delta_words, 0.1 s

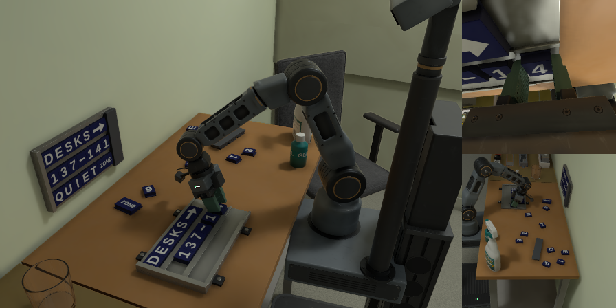R -43 658 876, 35 92 -15, 37 1 93, 33. Base. Camera 690, 0 49 87, 100 0 0

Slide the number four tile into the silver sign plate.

R left 2 near 6 close 9 B500500500
